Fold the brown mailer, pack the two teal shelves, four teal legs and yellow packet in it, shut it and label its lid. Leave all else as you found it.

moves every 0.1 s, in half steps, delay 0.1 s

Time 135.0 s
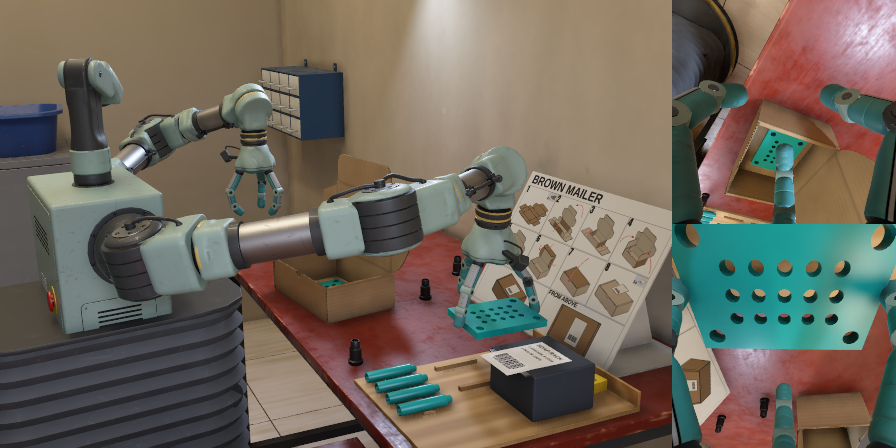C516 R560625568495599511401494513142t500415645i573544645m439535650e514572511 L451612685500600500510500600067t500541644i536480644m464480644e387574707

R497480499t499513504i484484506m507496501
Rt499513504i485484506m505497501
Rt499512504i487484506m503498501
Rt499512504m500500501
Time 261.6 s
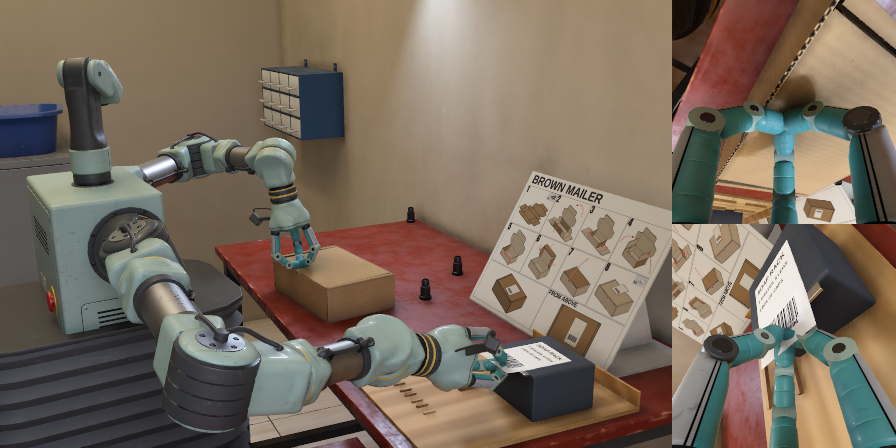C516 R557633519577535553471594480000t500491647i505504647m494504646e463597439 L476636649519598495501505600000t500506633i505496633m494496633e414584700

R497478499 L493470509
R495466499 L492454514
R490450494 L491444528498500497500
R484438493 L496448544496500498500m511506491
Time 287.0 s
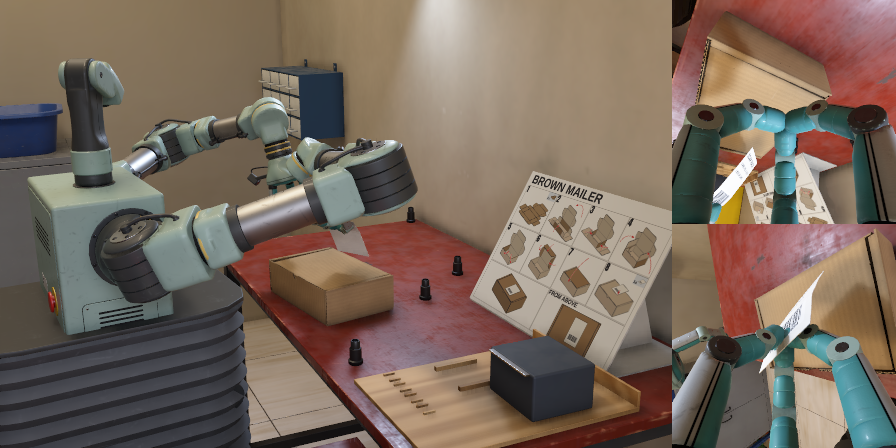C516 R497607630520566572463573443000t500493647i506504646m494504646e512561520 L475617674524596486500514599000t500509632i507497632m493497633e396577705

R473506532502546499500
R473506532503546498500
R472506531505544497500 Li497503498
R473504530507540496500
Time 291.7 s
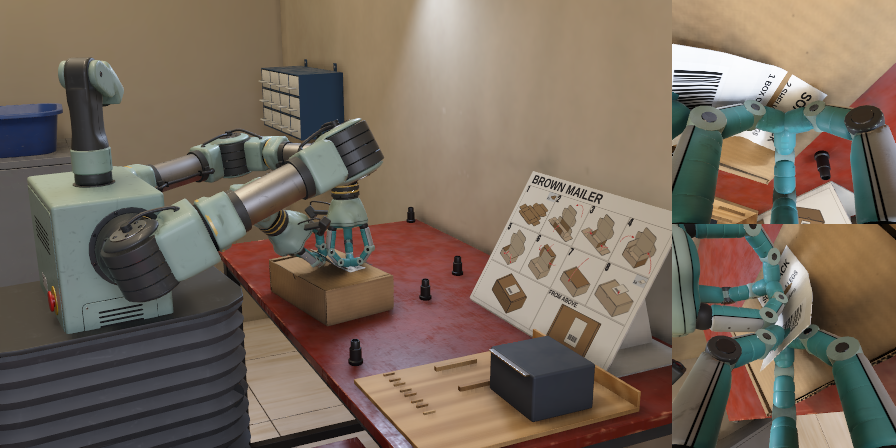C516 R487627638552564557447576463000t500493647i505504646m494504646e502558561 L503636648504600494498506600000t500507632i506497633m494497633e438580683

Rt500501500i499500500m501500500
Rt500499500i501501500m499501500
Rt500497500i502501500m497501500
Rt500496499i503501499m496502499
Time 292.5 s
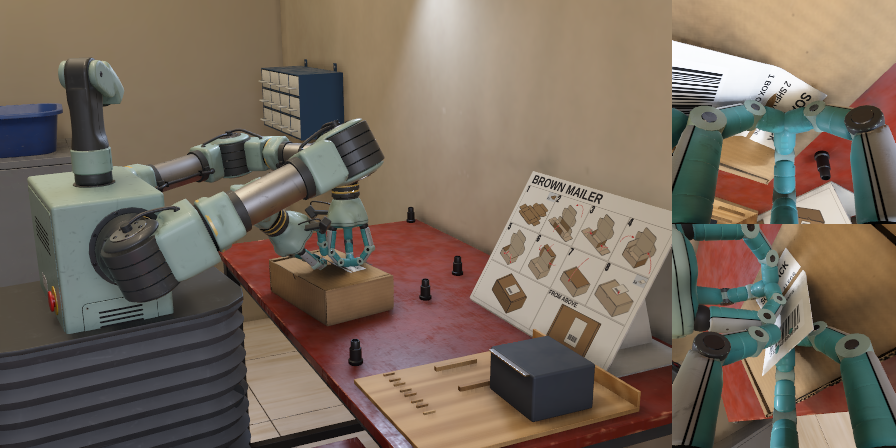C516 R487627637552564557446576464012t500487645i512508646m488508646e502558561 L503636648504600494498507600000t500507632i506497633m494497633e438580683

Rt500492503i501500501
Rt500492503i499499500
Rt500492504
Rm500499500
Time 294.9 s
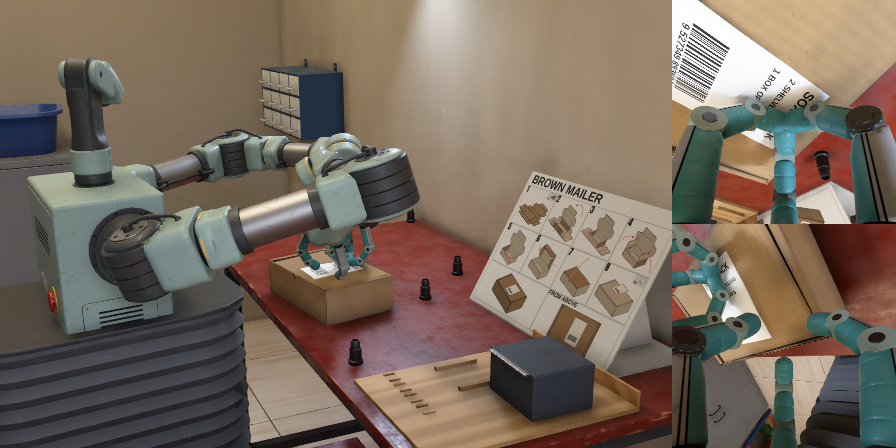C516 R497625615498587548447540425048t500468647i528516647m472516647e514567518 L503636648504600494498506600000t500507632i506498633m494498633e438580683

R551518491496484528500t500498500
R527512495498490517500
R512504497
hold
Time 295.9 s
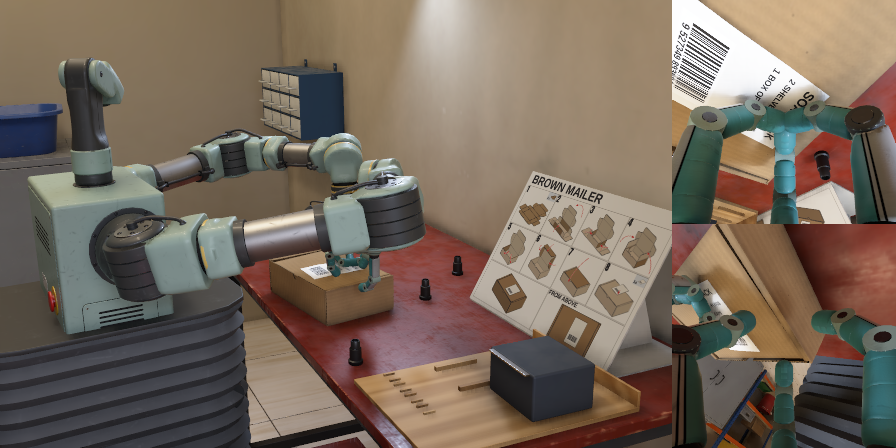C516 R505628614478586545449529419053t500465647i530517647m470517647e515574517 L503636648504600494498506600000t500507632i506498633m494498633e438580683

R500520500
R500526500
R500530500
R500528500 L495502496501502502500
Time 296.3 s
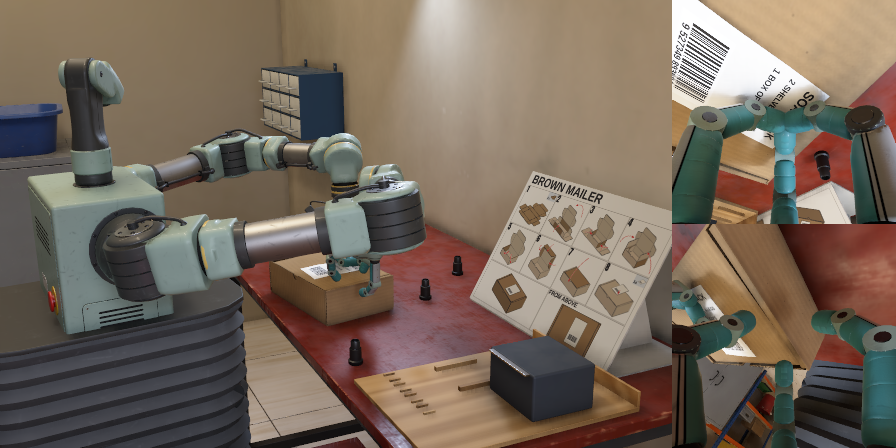C516 R505631614478586545449529419053t500465647i530517647m470517647e516575517 L503636648504600494498506600000t500507632i506498633m494498633e438580683

R499522498 L490504494500504500500
R499514498 L480504489500508500500
L469504486500510500500
Rm503503501 L459504482500514500500
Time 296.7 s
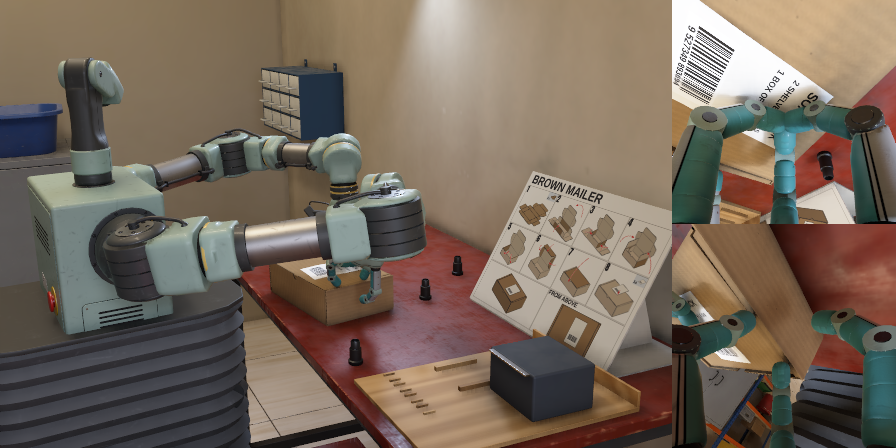C516 R505634614478586546448529420054t500465647i530517647m467515646e516577517 L502636647504600494500506600000t500507632i505498633m494498633e437580683

L454506481500516500500
Rm504504501 L450506478500518500500
Rm505505501 L448506479500518500500
L448506479500518500500
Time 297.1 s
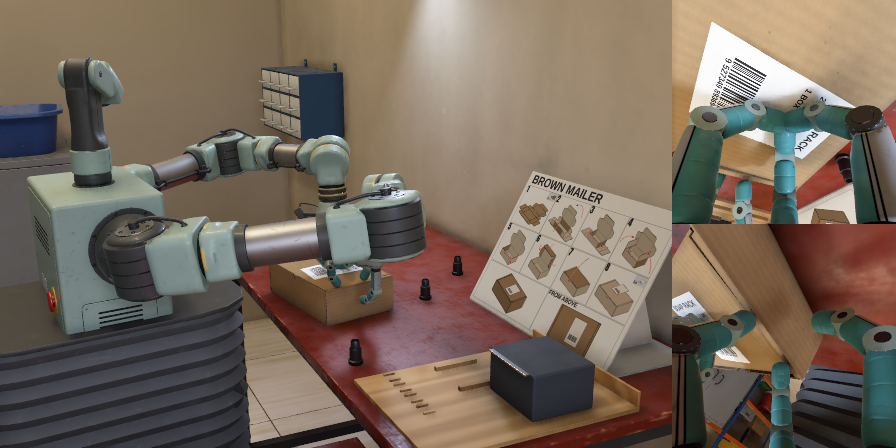C516 R505634614477586546448529420054t500465647i530517647m467515646e516578517 L496636644505600494508505600000t500507632i505498633m494498633e434580686

Rm506505501 L448506479500518500500
Rm506506501 L449506481498516501500
L451506487499516503500
Rm506506502 L458506504499512503500
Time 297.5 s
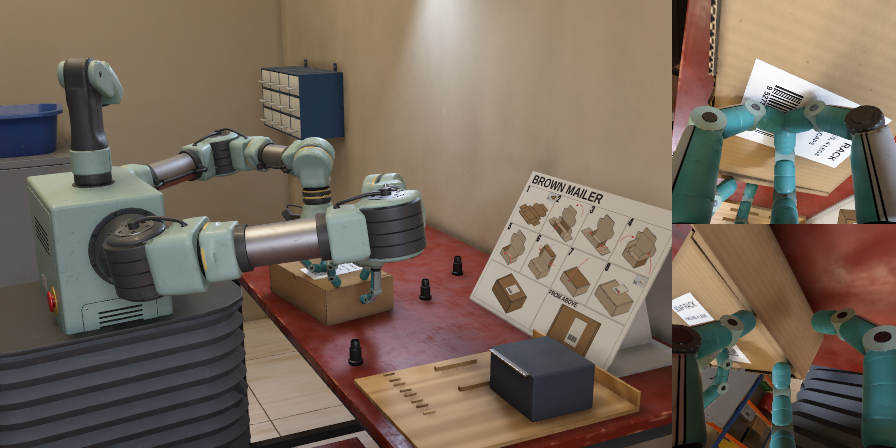C516 R505634614477586546448529420054t500465647i530517647m468516646e516578517 L487636640505600494520505598000t500507632i505498633m494498633e430580689

Rm507506502 L465506523
L487504538
Rm507507501 L516504544
Rm507507501 L546502543500500500500
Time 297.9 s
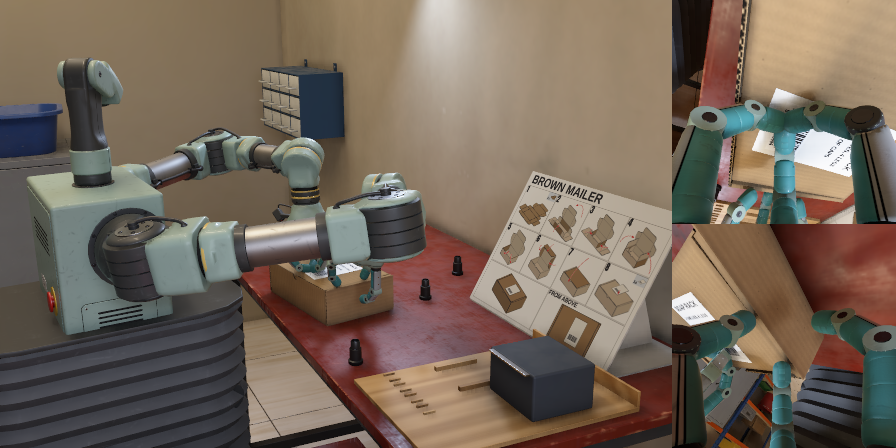C516 R505634614477586546448529420054t500465647i530517647m468516647e516578517 L482636642504600494524505597000t500507632i505497633m494497633e427580692

L564502539
Rm507507500 L571502537
Rm507508500 L572502536
L567502528
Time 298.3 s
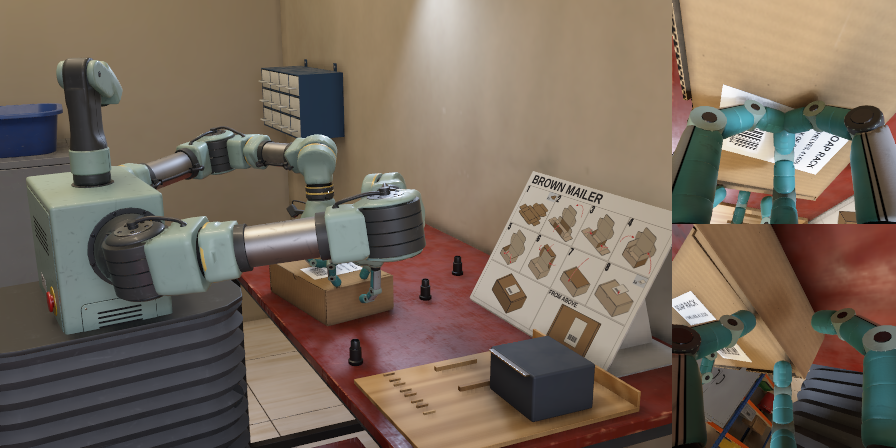C516 R505634614477586546448529420054t500465647i530517647m469516647e516578517 L491636649504600494524505597000t500507632i506497633m495497633e429579690

L556504509
L545504485
Rm508508500 L535504465
L526504454
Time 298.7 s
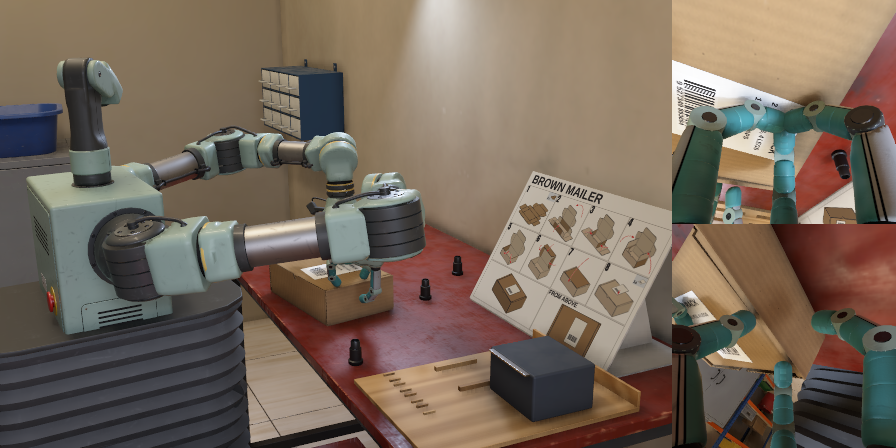C516 R505634614477586546448529420054t500465647i530517647m469517646e516578517 L501636651504600494524505597000t500507632i506497633m495497633e435578685

L519506449
L499506452
L471506454
L445506458
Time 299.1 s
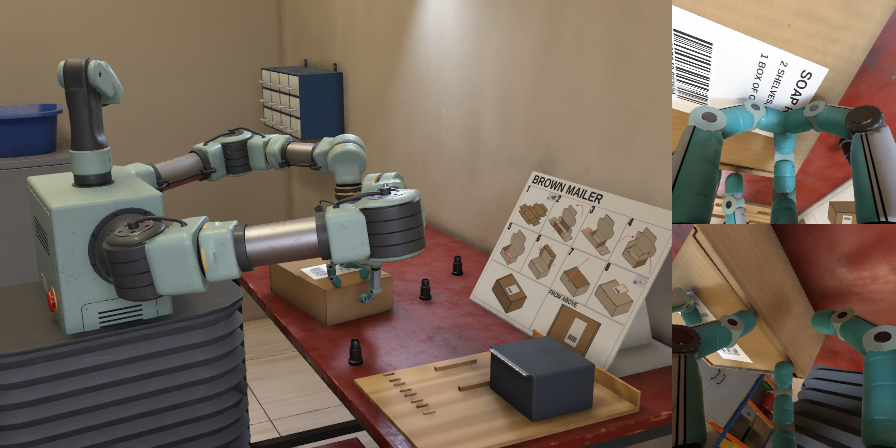C516 R505634614477586546448529420054t500465647i530517647m469517646e516578517 L505636644504600494524505597000t500507632i506497633m494497633e440578680

L430508460
Rm509508501 L426508465
L427508466
L436506470
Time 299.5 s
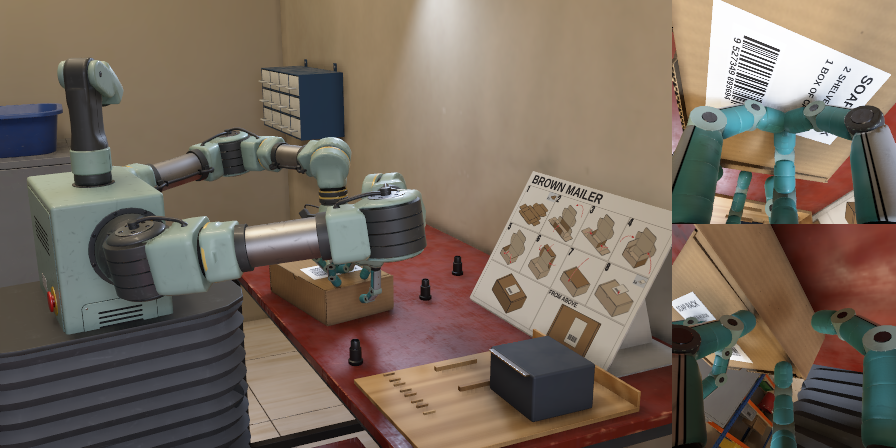C516 R505634614477586546448529420054t500465647i530517647m469517647e516578517 L494636637505600495524504597000t500507632i505497633m494497633e436579684

L449506477
L469506486
Rm509509500 L483506494
hold
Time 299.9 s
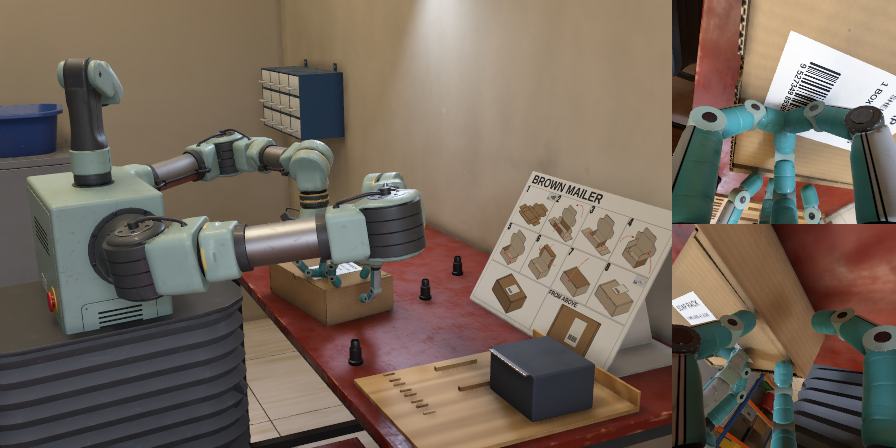C516 R505634614477586546448529420054t500465647i530517647m469517647e516578517 L487636633505600494524504597000t500507632i505497633m494497633e434580686

hold
hold
R497508499 L495496499
R497498499m509509499 L495484499m511506492
R499478498 L492466502t500495497i492504494m508504494
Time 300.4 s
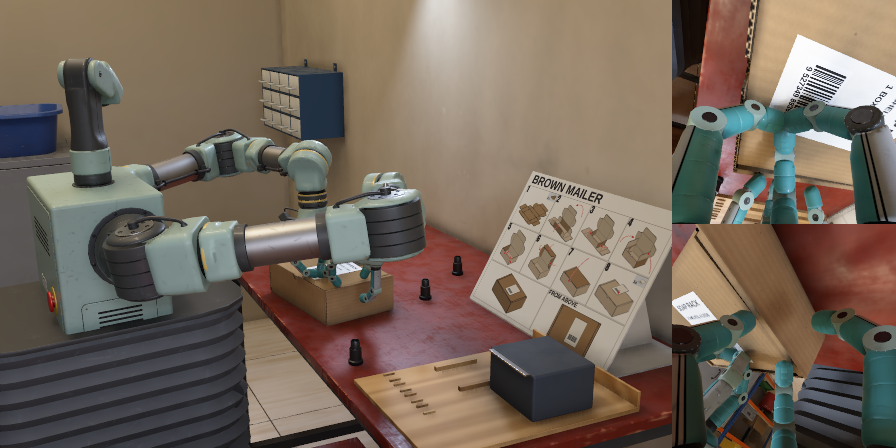C516 R505634614477586546448529420054t500465647i530517647m470518647e516578517 L486636633504600494524505597000t500507633i506497633m494497633e434580686

R499460494498502497500t500498500i502502500m506509499 L489448509500498500500t500500499i498500498m502500497
R500444484495504496500m503507499 L476444526499494498500t500505500i505497499m495497499
R500440477492508498500t500497500i503502500m493497500 L462450541498492497500t500503500i503498499m497498499
R505444465486514496500t500495500i504502500m490496500 L450458557498490497500t500507500i507496500m494496499
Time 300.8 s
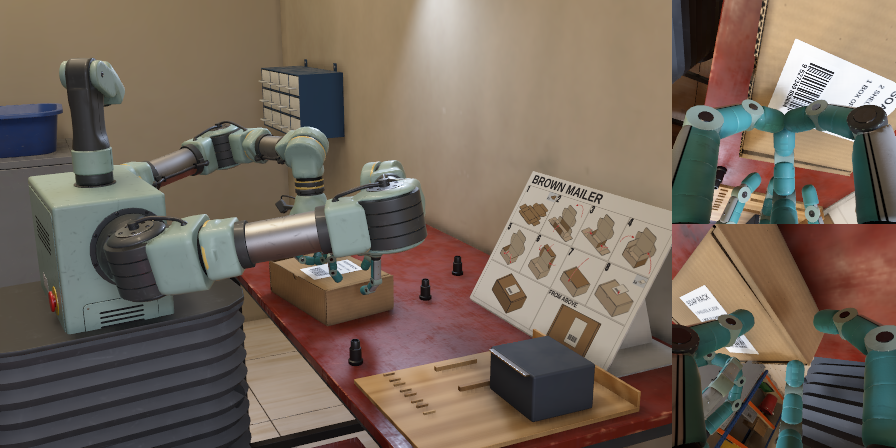C516 R506626612479587544447528420058t500463647i532519647m475526646e515572516 L483628636505600494521505598004t500510633i508495632m491495633e430575689

R507452456484518496500t500497500m491495500 L449462563498488497500t500503500i504498500m497498500
R511456447482522497500t500494500i506503500m490499500 L450462564498488497500t500507500i506496500m494496500
R510456443482524497500t500497500i504502500m494499500 L449462563499488498500t500503500i503498500m497498500
R510456443482524497500t500492500i507504500m492503500 L446460562499488498500t500507500i506497500m494496500
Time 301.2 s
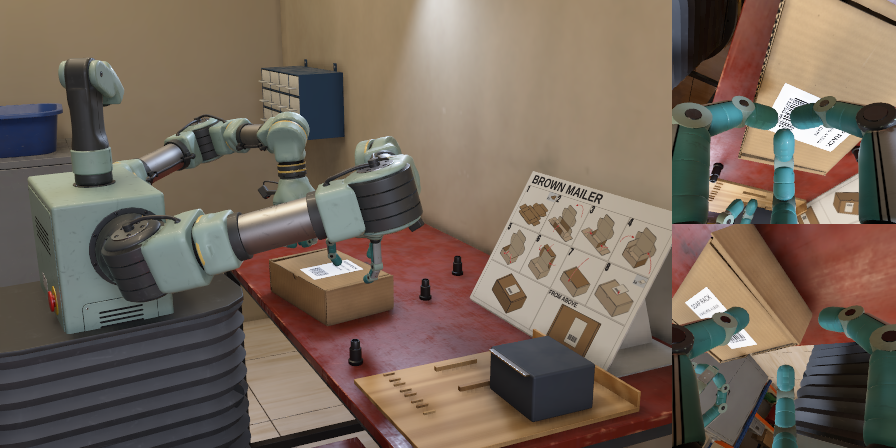C516 R507620605485591538439522424068t500458647i536521647m465522646e513566512 L476622646507599493516506599015t500516633i513492632m487492632e421573694

R509456444483524494500t500496500i503502500m496501500 L446462562498488497500t500503500i503498500m497498500
R510460446483524494500t500492500i507504500m493504500 L447462564498488497500t500506500i506497500m494497500
R509462448484522496500t500497500i503502500m497502500 L449462563498488497500t500503500i503498500m497498500
R506468459486518496500t500494500i506503500m495503500e483466487 L449462563498488497500t500506500i506497500m494497500
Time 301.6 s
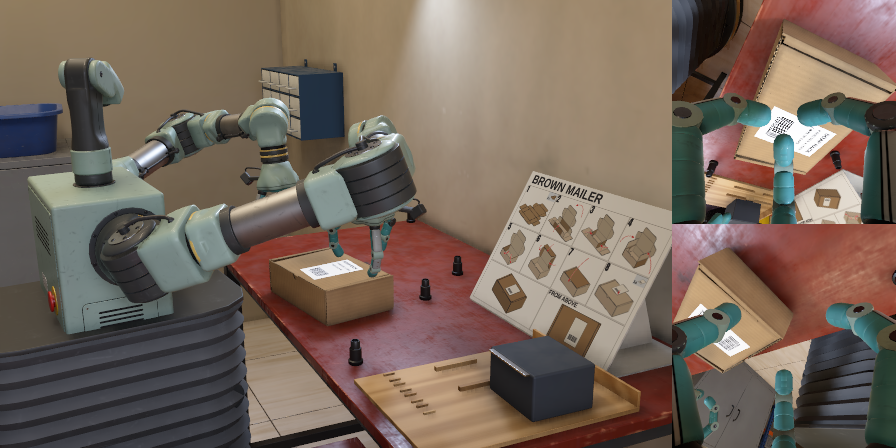C516 R510613595493595531429517432081t500451647i542524647m458524646e510559507 L467616657510599492509507599026t500522633i518489632m482489632e407571701

R505478469491512496500e486474492 L448462561498488497500t500503500i503498500m497498500
R502488483 L449464560498488497500t500506500i505497500m494497500
L452464556499490498500t500503500i502498500m497499500
L462472546499492498500t500504500i504498500m496498500
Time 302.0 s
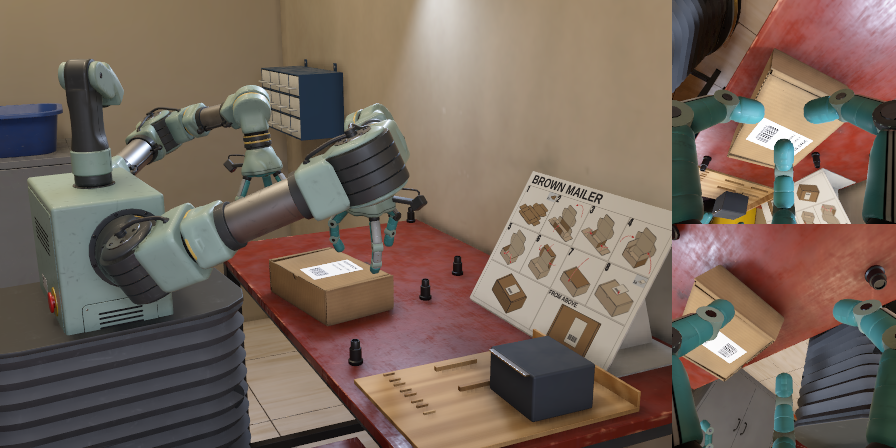C516 R511609591497596526425515436090t500447647i546526647m455526646e507554505 L459610668513599492502508600038t500527633i523487632m477486632e393570705

L473480532500494500500
L486488515
hold
hold
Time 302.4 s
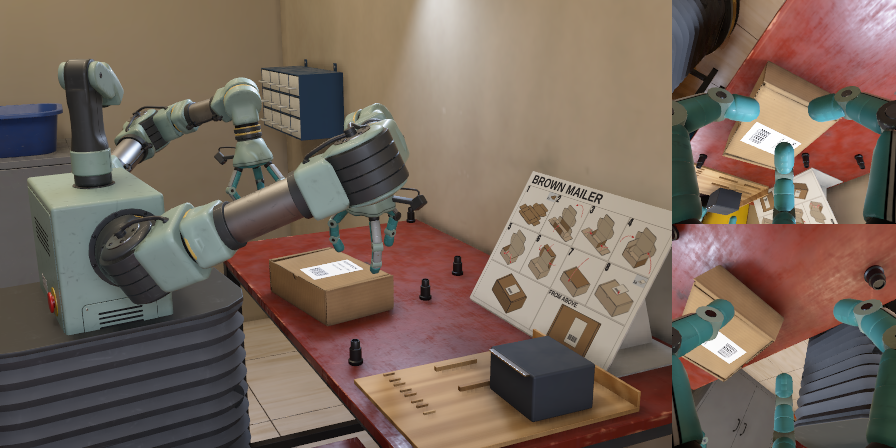C516 R511609591497596526425515436090t500447647i546527647m454526646e507553505 L454607673513599492498509600044t500530633i526485632m474485632e385569706

L499498498500500500500
hold
hold
hold
hold
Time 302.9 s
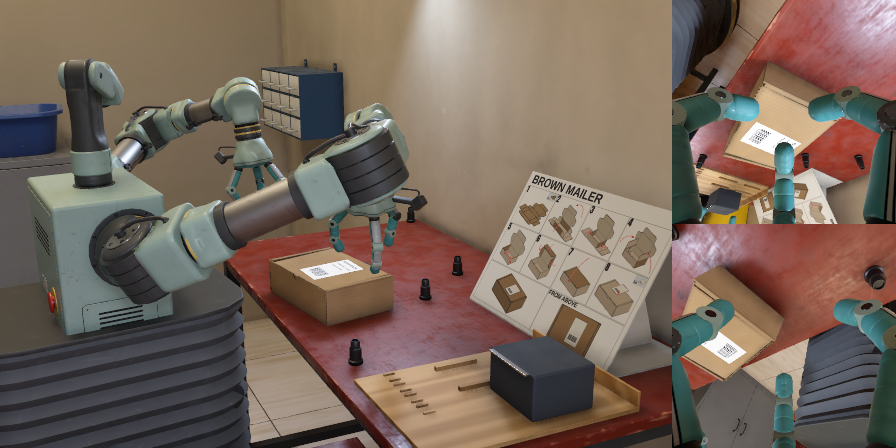C516 R511609591497596526425515436090t500447647i546527647m454526646e507553505 L454607673513599492498509600044t500530633i526485632m474485633e385569706

hold
hold
hold
hold
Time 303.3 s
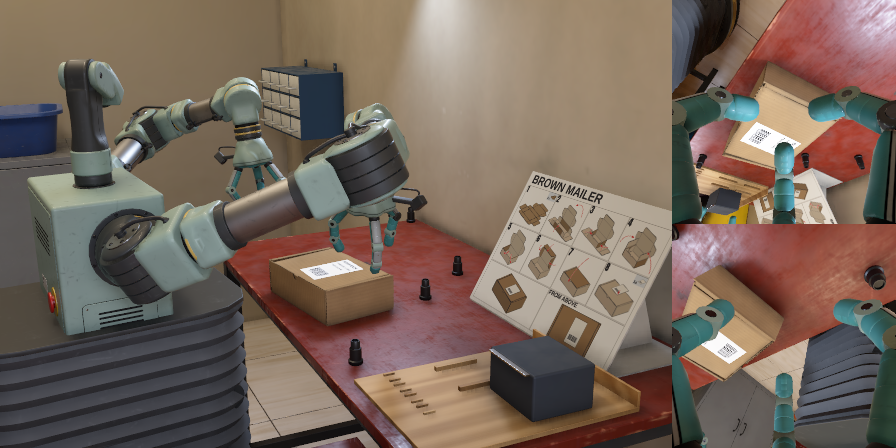C516 R511610591497596526425515436090t500447647i546527647m454526646e507553505 L454607673513599492498509600044t500530633i526485632m474485633e385569706

hold
hold
hold
hold
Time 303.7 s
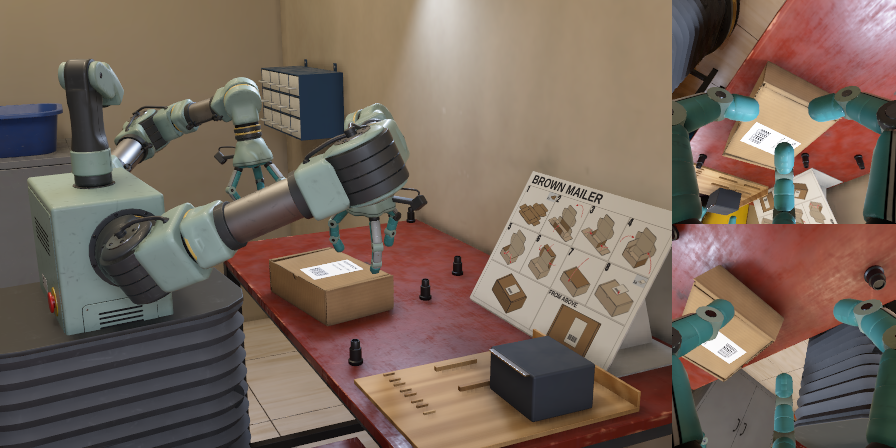C516 R511609591497596526425515436090t500447647i546527647m454526646e507553505 L454607673513599492498509600044t500530633i526485632m474485633e385569706

done
